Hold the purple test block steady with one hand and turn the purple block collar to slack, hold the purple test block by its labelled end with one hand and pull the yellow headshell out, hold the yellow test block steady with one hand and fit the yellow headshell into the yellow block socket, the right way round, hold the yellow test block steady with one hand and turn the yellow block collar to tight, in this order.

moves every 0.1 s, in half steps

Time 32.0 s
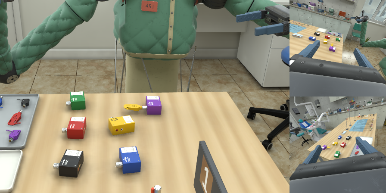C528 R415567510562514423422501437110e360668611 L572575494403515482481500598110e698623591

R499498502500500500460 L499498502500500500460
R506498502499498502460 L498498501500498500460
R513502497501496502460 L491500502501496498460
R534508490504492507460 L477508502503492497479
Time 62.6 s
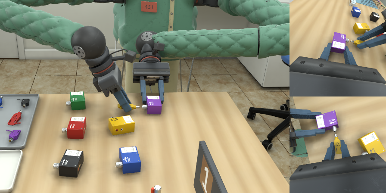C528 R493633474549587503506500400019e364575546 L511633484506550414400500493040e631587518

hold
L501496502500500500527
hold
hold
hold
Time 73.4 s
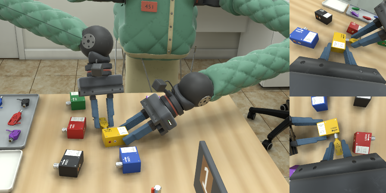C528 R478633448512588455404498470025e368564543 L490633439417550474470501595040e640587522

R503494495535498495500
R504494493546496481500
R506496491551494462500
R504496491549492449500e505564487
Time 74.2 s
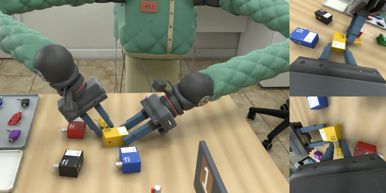C528 R480633444554584511420555475025e372578538 L490633439417550474470501595040e640586522

R505496497512494493500
R504496501506496500500
hold
hold
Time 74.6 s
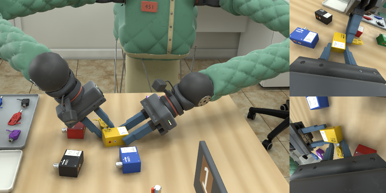C528 R480633444556581518423559476025e374580536 L490633439418550474470501595040e640586522

hold
R502498501500500500475
L501496502
R504498501497500503500
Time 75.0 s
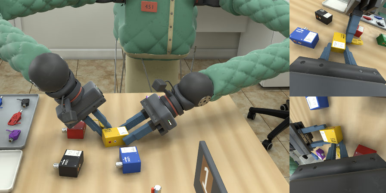C528 R480633444556581518423559476013e374581536 L490633439418550474470501595040e640586522

R502496501496502509500
R502498501492500521500
R502498501489500534500
R501498502484500552500
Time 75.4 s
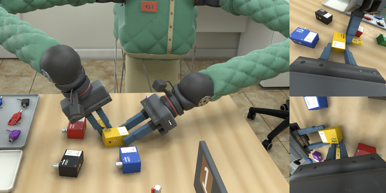C528 R480633444541590513414543472012e376575535 L490633439417550474470501595040e641586522

R501498502481500565500e564420461
R500498500477500573500
R500496500477500571500 L499496502500500500500
R500496500481500557500
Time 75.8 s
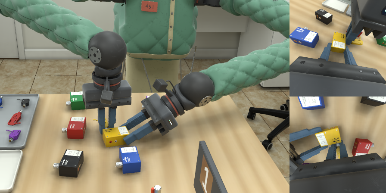C528 R480633443499600499405499470012e388558529 L490633439417550474470500595040e641587522

R499496502486500546500
R499496502493500527500
R499496502496500514500
R499496502498500506500 L498498501
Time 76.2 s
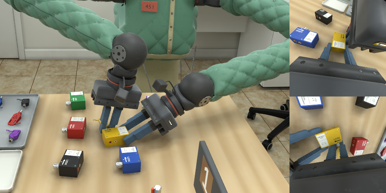C528 R480633443476597493408475471012e396552526 L490633439417550474470500595040e640587522

hold
hold
R503496503501500496510
R503496503503500490506 L499496502
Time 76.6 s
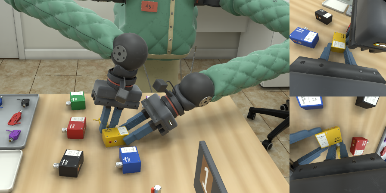C528 R480633443477597493408475471022e396551525 L490633439417550474470500595040e641587522

R501496502506500477500
R502498501512500462500
R499498502517500442500
R501498502521500427500e435588526
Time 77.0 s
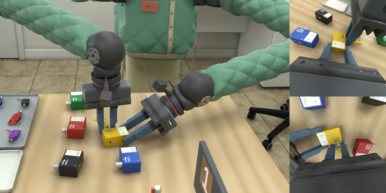C528 R480633444507600502405507470018e388559529 L490633439417550474470500595040e640586522

R501498502525502420500
R502496501525502420500
R502496501520500433500
R502496501514500448500
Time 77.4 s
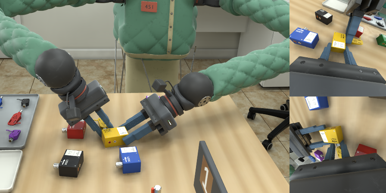C528 R481633443554582517422557475018e375578535 L490633439417550474470500595040e640587522

R503496503509500465500 L503496503
R501496502505500483500
R501496502502500494500
hold
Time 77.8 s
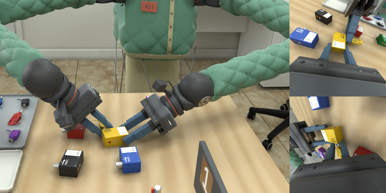C528 R481633444563575520429566477018e373584537 L490633439417550474470500595040e641587522

hold
L501496502
R502496501
hold
R501496502499500502482
R501496502499500504500
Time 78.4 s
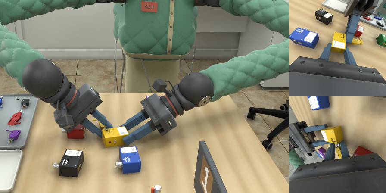C528 R481633444563575520429566477018e373584537 L490633439417550474470500595040e640587522

R501496502496500515500
R501496502490502530500
R501498502485500548500e536434474
R499498502479500565500
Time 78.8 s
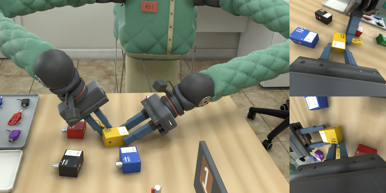C528 R481633444547587515417550474012e376576535 L490633439417550474470500596040e641587523

R500498500476500576500
R500498500475500580500
R500496500479500573500
R500496500482500559500
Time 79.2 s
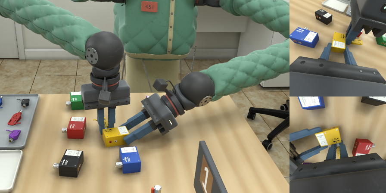C528 R480633444495600499405495470012e389557528 L490633439417550474470500596040e641587523

R500496500487500540500 L498498501
R499496502492500523500
R499496502497500510500
R501496502499500504500 L497498503
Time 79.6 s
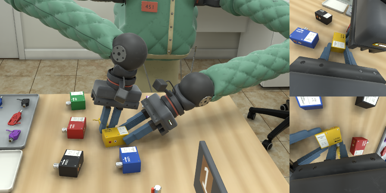C528 R480633443476597492408474471012e396551525 L490633439417550474470500596040e641587522

hold
L499498502
hold
R503496503501500498510
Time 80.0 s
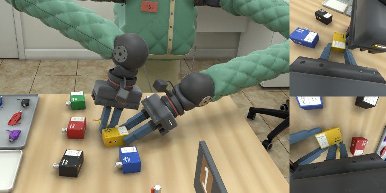C528 R480633443475596492408474471012e397551525 L490633439417550474470500596040e641587523

R503496503502500494506
R503496503504500485500
R501496502508500469500
R499498502515500452500
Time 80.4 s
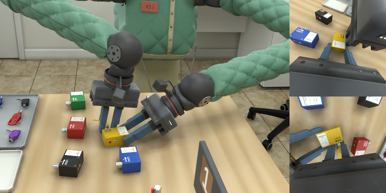C528 R481633444485599495406485470019e393554527 L490633439417549474470500595040e640587522

R499498502521500435500e441578522
R499500502525500422500
R502496501524500415500
R502496501522500425500
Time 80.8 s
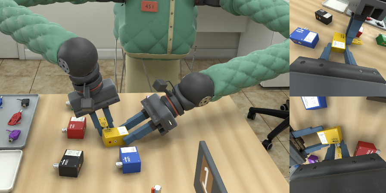C528 R481633444535593511411537472018e379571533 L490633439417550474470500595040e641587522

R502496501518500441500
R503496503514502456500 L503498503
R503496503509502475500
R501496502503500488500
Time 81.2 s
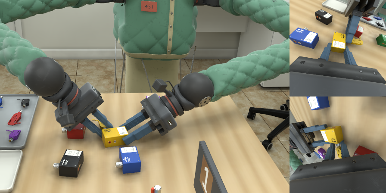C528 R481633444562576520428565478018e373584537 L490633439417549474470500595040e641587523

hold
L501496502
hold
hold
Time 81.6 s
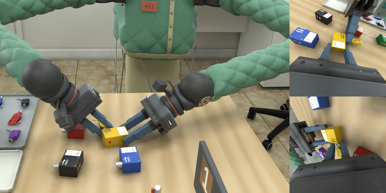C528 R481633444564575520429567477018e373584537 L490633439417550474470500595040e641587522

hold
R501498502499500504482
R501496502497500510500
R501496502494500523500e522470481 L501498502
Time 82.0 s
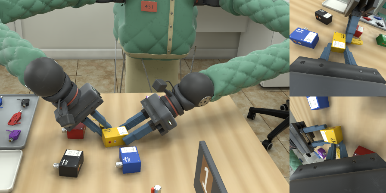C528 R481633444561577519427564477013e374583537 L490633439417550474470500595040e641587522

R501496502488500538500
R501498502481500557500
R500498500477500571500
R500498500475500580500
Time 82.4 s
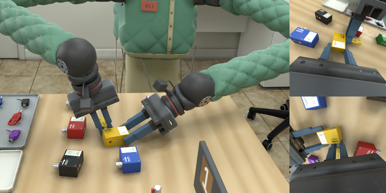C528 R480633444522597507407523471012e380569533 L490633439417550474470500595040e641587523

R500496500475500578500e591412453
R500496500481500565500
R500494500485500550500 L498498501
R499494502490500530500
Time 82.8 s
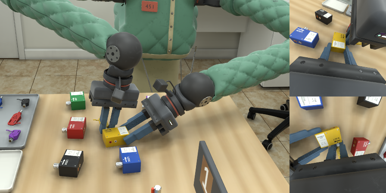C528 R480633443479598493407478471012e394552526 L490633439417550474470500596040e641587522

R499496502496500515500
R501496502498500506500
L498498501
hold
hold
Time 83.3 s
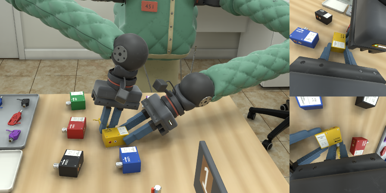C528 R480633443475596492408474471012e397551525 L490633439417550474470500596040e641587522

R503496503501500496510 L499498502
R503496503503500490506
R503496503506500477500
R501498502512500462500
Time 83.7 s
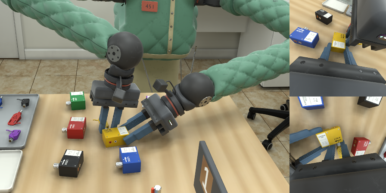C528 R481633444485599495406485470018e394552526 L490633439417549474470500595040e641587522

R499498502517500442500
R501498502523500427500
R501498502525500420500e439602527
R501496502523500419500
